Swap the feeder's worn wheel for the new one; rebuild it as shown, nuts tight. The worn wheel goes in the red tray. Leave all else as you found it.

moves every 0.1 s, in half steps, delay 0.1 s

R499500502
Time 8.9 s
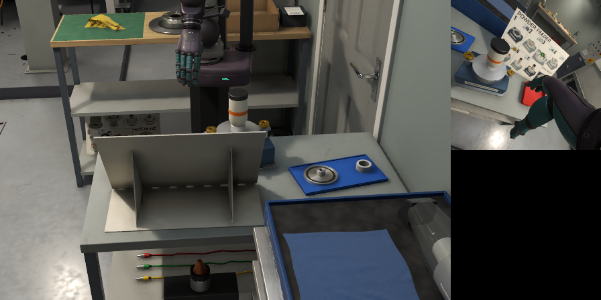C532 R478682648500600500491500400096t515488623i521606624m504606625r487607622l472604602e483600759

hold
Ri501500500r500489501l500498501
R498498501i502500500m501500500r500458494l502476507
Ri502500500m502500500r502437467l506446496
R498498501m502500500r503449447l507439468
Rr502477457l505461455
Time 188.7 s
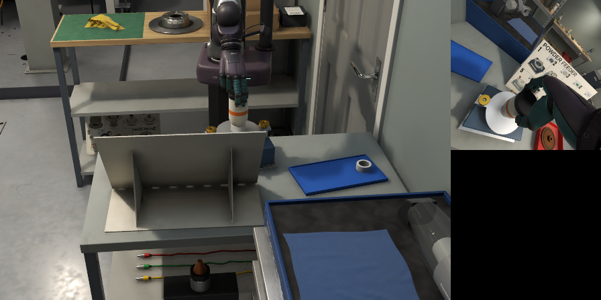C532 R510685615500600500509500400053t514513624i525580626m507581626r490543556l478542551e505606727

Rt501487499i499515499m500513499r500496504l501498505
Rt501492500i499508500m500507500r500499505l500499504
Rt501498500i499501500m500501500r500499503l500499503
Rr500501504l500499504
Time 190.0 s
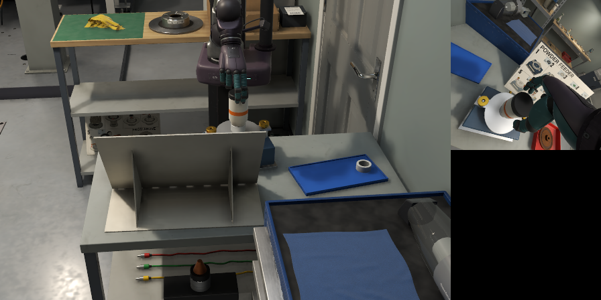C532 R510680615500600500509500400072t515503624i524590625m507590625r490541566l479539560e505606728

R498422514
R496408530
R496404548
R494412569
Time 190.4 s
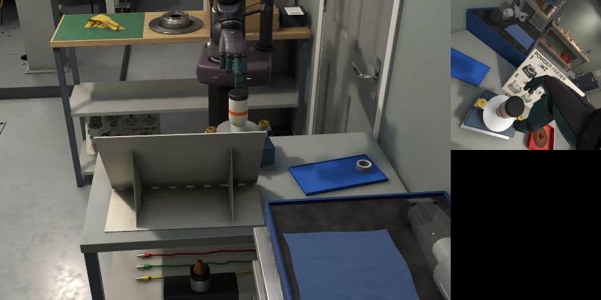C532 R510668617500600500509500400072t515503624i524590625m507590625r490540566l479539560e505604732

R495438573
R496468561
R498492541
hold
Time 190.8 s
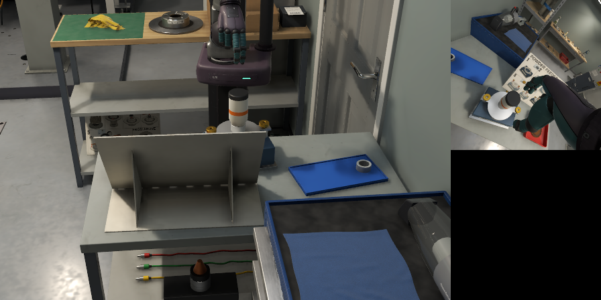C532 R510656628500600500509500400072t515503624i524590625m507590625r490540566l479539560e504601744

hold
R499500504
hold
hold
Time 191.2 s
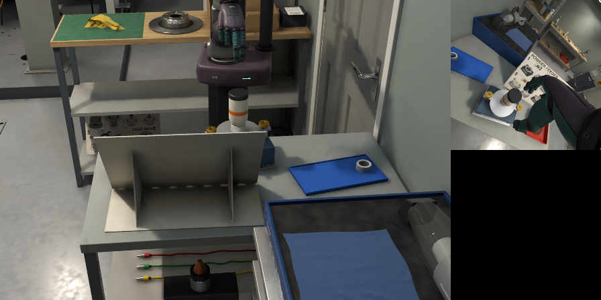C532 R510656630500600500509500400072t515503624i524590625m507590625r490540566l479539560e504601746

hold
hold
hold
hold
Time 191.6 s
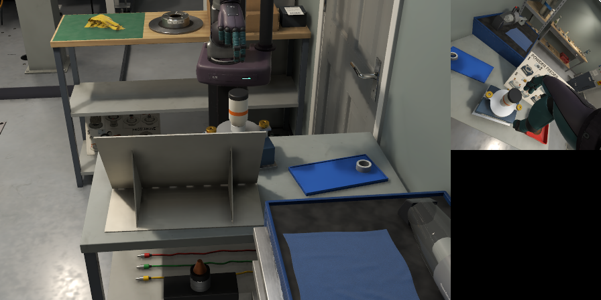C532 R510656630500600500509500400072t515503624i524590625m507590625r490540566l479539560e504601746

hold
